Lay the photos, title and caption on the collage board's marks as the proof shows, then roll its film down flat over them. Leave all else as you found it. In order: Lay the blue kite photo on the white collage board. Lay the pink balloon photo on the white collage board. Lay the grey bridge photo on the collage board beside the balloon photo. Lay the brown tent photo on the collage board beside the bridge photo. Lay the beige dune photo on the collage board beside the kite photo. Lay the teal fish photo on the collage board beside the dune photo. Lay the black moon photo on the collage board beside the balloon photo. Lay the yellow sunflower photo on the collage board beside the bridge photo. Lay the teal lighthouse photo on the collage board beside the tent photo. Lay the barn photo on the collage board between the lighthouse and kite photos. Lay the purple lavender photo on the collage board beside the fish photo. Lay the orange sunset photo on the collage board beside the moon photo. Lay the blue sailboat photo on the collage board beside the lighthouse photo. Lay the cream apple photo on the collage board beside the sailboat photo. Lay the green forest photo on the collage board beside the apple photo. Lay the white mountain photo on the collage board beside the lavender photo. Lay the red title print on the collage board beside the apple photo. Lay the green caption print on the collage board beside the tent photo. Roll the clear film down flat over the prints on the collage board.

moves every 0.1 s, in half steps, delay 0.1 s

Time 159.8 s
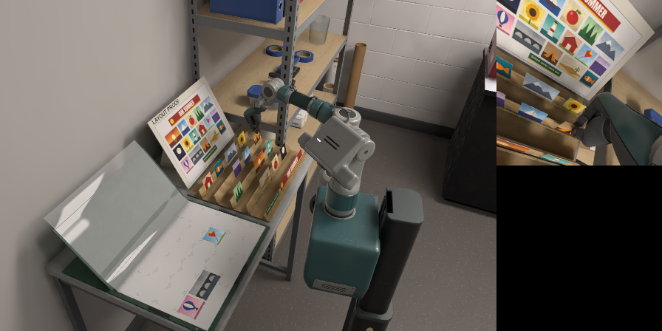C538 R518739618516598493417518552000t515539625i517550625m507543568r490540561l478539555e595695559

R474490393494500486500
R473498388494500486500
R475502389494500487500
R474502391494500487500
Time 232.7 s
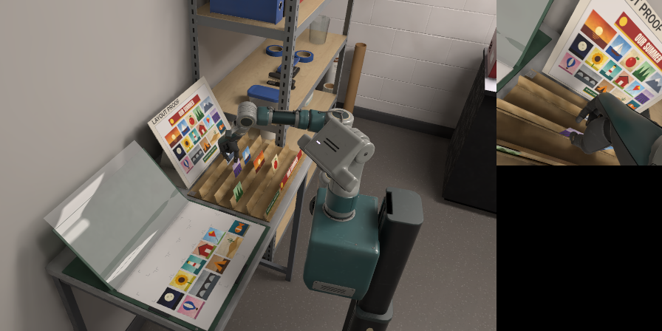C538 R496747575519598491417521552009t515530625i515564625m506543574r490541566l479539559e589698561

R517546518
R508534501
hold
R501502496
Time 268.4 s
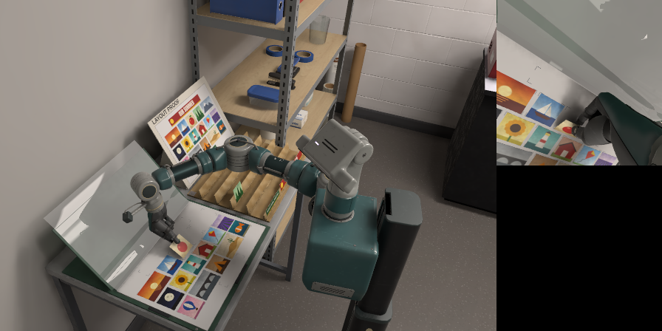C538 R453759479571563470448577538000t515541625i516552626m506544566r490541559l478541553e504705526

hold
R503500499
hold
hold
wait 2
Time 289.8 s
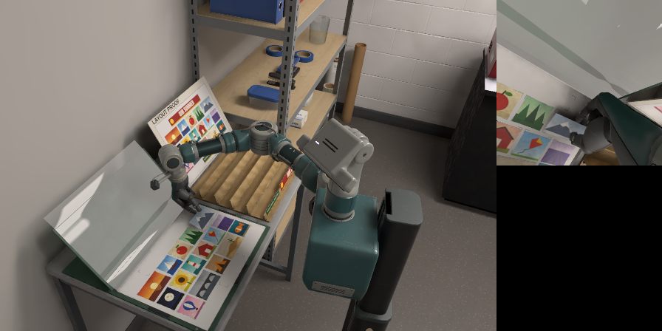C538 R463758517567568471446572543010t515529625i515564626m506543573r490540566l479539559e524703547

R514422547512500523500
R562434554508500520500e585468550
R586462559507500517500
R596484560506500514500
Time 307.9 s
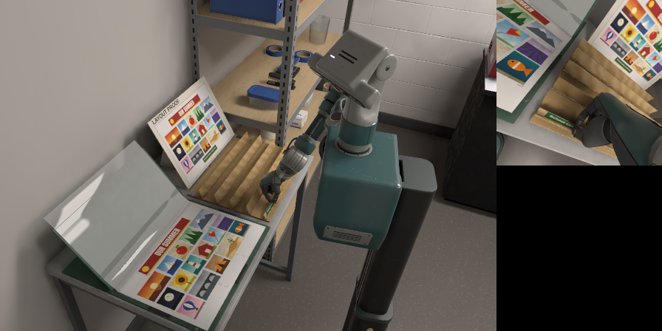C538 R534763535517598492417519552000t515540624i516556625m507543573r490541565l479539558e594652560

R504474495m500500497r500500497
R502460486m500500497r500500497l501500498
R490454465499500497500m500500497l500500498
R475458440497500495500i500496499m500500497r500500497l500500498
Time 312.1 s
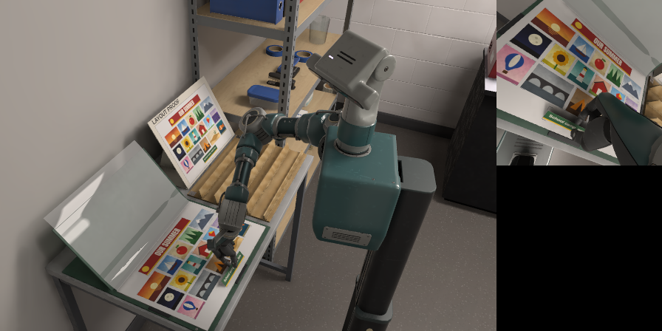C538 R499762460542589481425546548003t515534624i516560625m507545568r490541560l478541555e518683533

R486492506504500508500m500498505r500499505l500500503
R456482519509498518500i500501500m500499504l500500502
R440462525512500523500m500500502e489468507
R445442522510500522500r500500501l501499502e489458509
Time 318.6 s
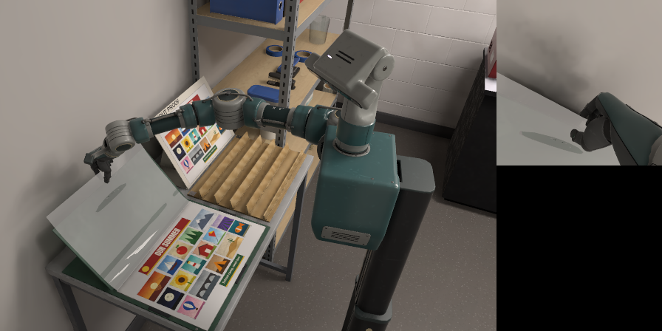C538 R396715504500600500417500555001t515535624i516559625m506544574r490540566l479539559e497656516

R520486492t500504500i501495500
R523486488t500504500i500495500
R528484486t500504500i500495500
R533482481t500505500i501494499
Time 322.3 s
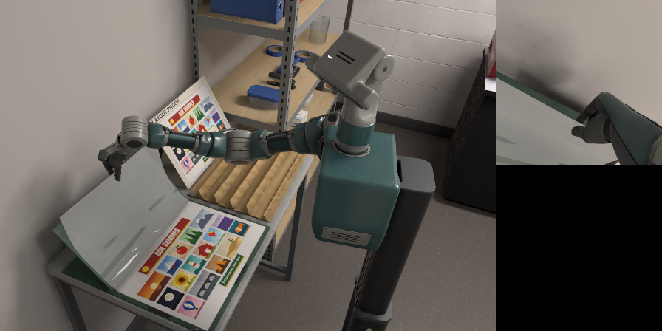C538 R408708499500600500417500555000t514540626i516554626m506544570r491540563l479540557e504688509

Re498530442
R506498494e498524447
R523488487501500503500e508520482
R547478477503500505500e520518523
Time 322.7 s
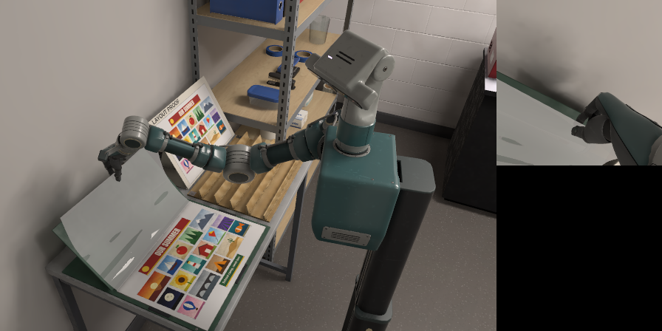C538 R409708499500600500417500555000t514540626i516554626m506544570r491540563l479540557e504695498

R571470468504500508500e531516554
R589468459504500508500e535512562
R597472454503500505500e536518545
R600482450503500503500e534526524
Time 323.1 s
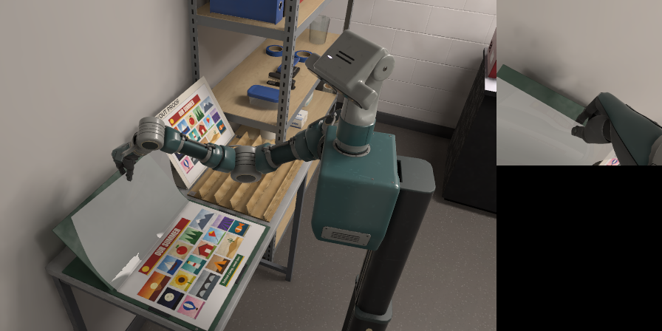C538 R421703494494600502417494555000t514540626i516554626m506544570r491540563l479540557e511699506

R600492450501500503500
R597502454501500503500
R582510461
R565512468502500501500
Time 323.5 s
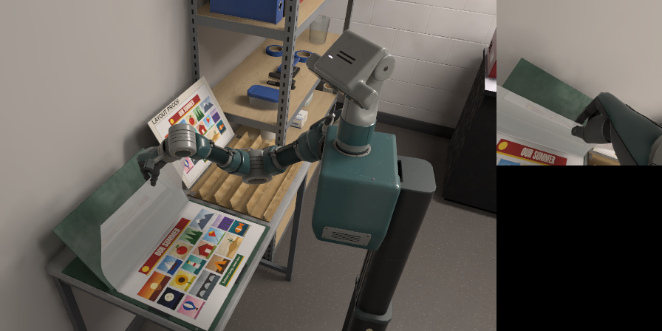C538 R441701484491600504417490555000t514540626i516554626m506544570r491540563l479540557e518706509

R554512469501498503500e532548454
R559522468e550576409
R573540463502500501500e570574426
R581558463503502503500
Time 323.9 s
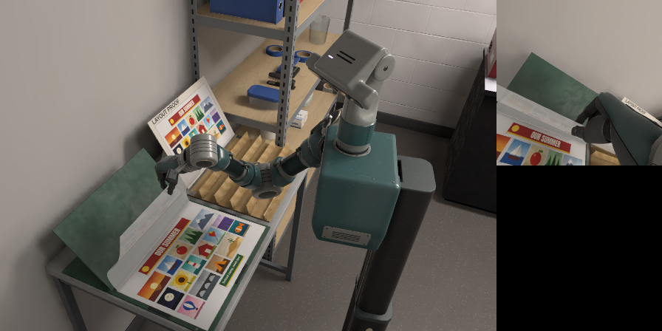C538 R453704479489599504417489555000t514540626i516554626m506544570r491540563l479540557e526716500

R580570467504500506500
R575578470506500508500
R570580466506500513500
R569580463507500517500e622528508
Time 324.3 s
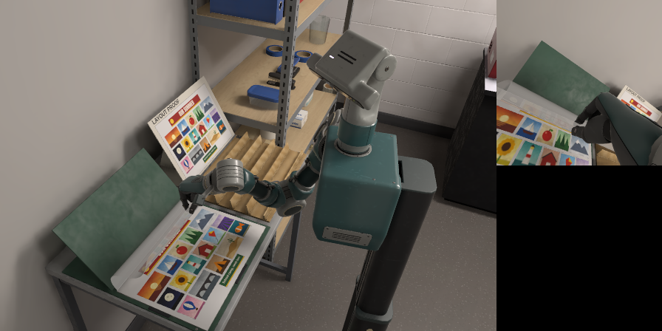C538 R471719472484598508418482555000t514540626i516554626m506544570r491540563l479540557e551728498

R571580464510500522500e625518515
R569576468512500527500e618506525
R564570472515500532500e601496531
R554564475514498534500
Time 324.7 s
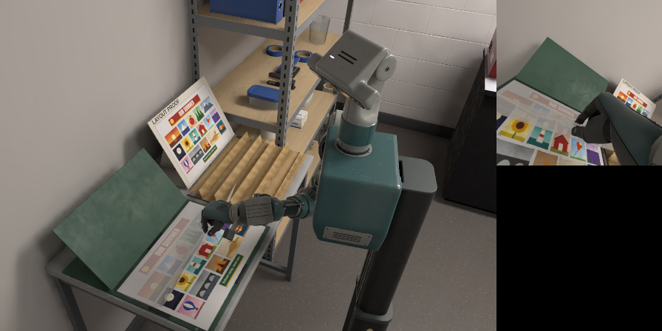C538 R483733466470594514422467553000t514540626i516554626m506544570r491540563l479540557e570731500

R547558477514498534500
R540554479514500534500
R536552480516500535500
R533554483516500535500
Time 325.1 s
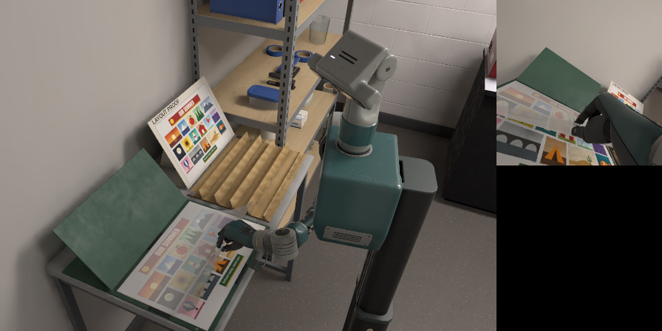C538 R492745462448582523433444549000t514540626i516554626m506544570r491540563l479540557e585729504

R530556485516500535500e508500496
R527558488514500534500
R521556488513500532500
R516544490510500522500
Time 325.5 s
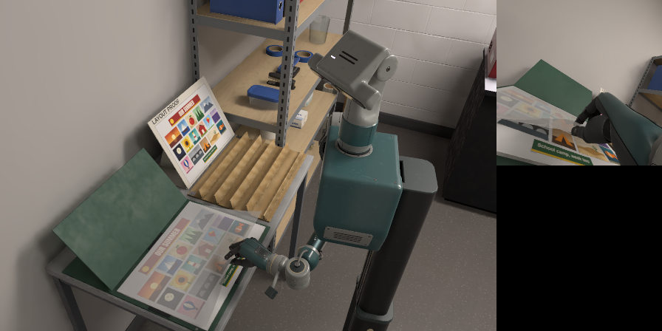C538 R498757459428561532452422540000t514540626i516554626m506544570r491540563l479540557e587729502

R506524494505500510500
R501506498
hold
hold
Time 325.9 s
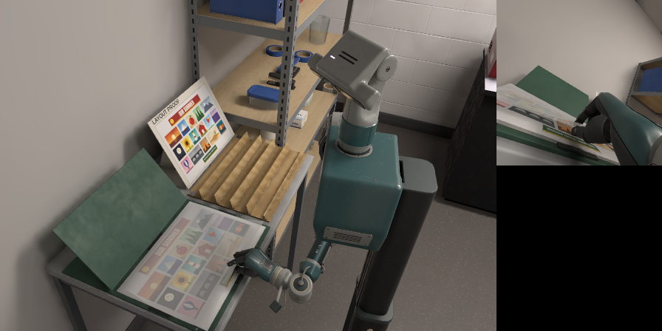C538 R499762458424555534458417537000t514540626i516554626m506544570r491540563l479540557e587730500

hold
hold
hold
R498500499
hold
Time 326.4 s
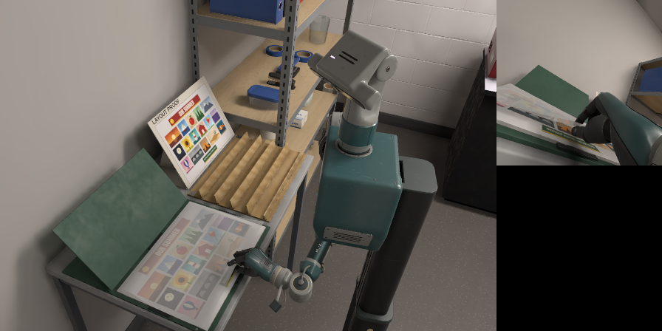C538 R499762459424555534457418537000t514540626i516554626m506544570r491540563l479540557e587730500

hold
R501500498
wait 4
Rt501505498i501495498m500500501
Rt501498499i500502500m500500502r499500502l500500502
Rt500493499i499507500m500500504
Rt500492499i499508500
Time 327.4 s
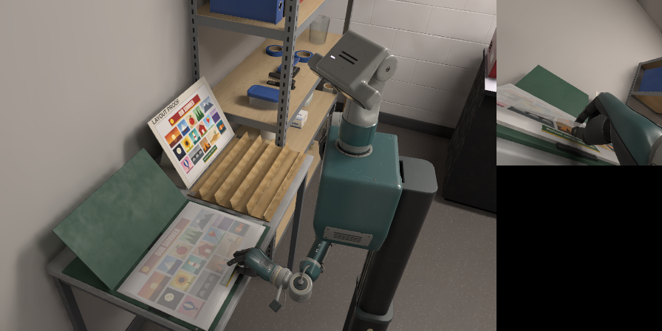C538 R499762459424555534457418537000t515539625i516554626m506544572r490540564l479539558e587730501

Rr500500502l500500501
hold
hold
R501500496
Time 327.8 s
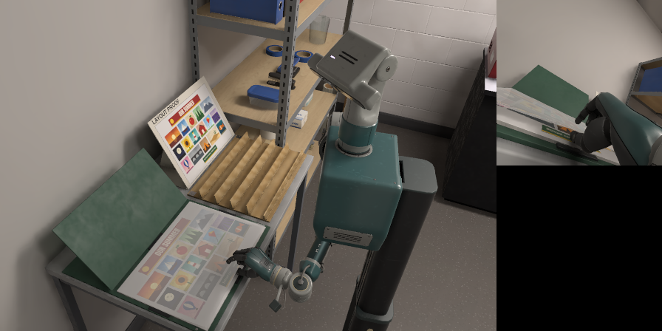C538 R499762459424555534457418537006t515532624i515561626m506544574r490540566l478539559e587730501

R516500490
R535502484
R547502477
R550498474
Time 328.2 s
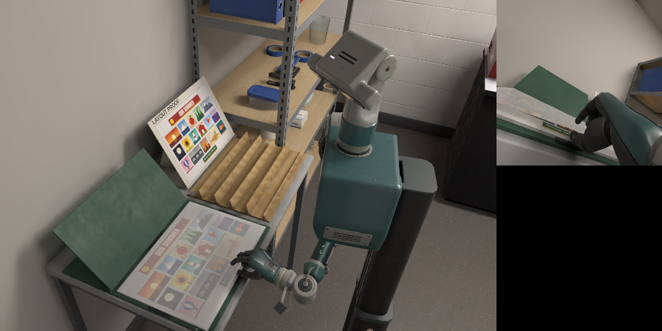C538 R503762457424555534457418537006t515532624i515561626m506544574r490540566l478539559e589729500

R543476478499500497500
R532448485496500492500
R520424490494500487500
R513414492494500486500e520490515
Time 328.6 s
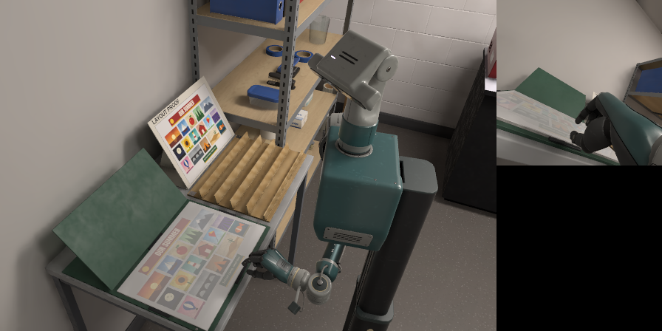C538 R512755453426559533454420539006t515532624i515561626m506544574r490540566l478539559e595728499

R508422494495500488500
R506442496497500491500
R504468495
hold
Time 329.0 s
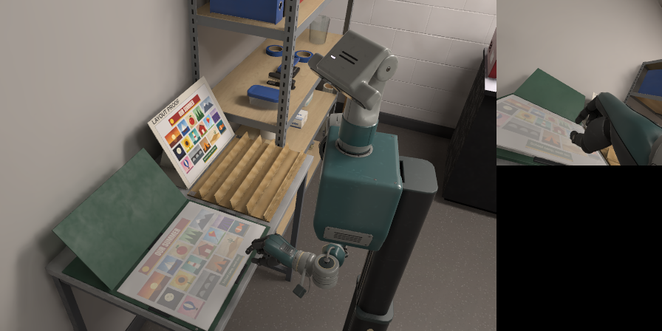C538 R514741452431566531447426542006t515532624i515561626m506544574r490540566l478539559e598727501

hold
R498502499500500500500
hold
hold
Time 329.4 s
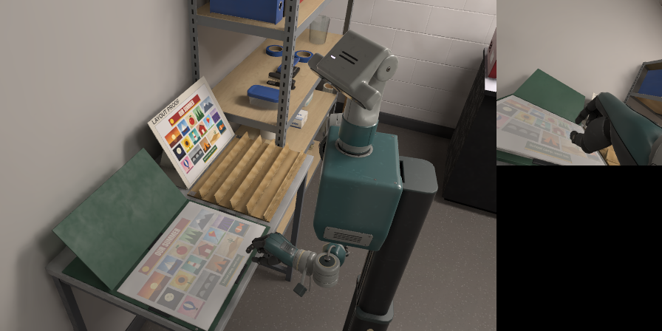C538 R514740452431566531447426542006t515532624i515561626m506544574r490540566l478539559e599727501

hold
hold
hold
hold
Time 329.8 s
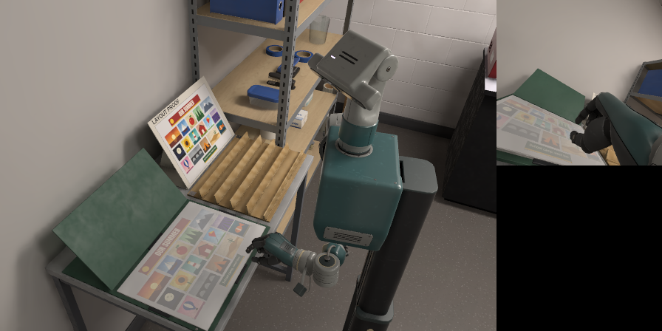C538 R514740452431566531447426542006t515532624i515561626m506544574r490540566l478539559e599726501

hold
hold
hold
hold
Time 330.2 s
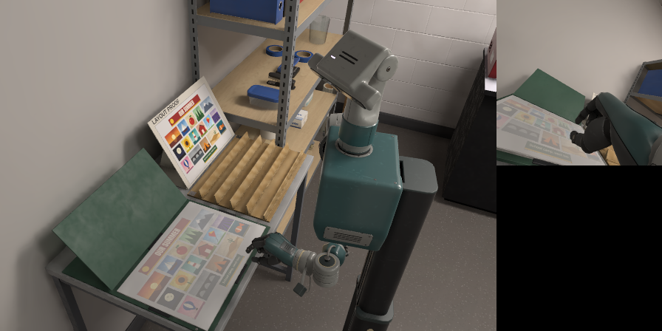C538 R514740452431566531447426542006t515532624i515561626m506544574r490540566l478539559e599726501

done
